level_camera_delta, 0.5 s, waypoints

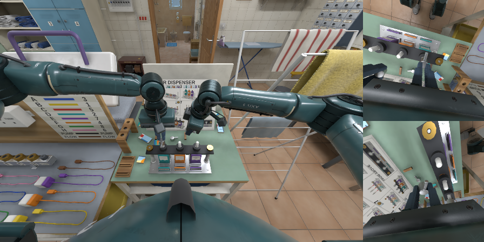R 31 380 346, -23 95 20, -20 16 -97, 22. L -78 366 297, 0 100 0, -100 0 -3, 8. Base. Head 0 44. Camera 565, 0 69 72, 100 0 0

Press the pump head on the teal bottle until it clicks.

R542482436515538502492 L501524500500500500501 B500500500
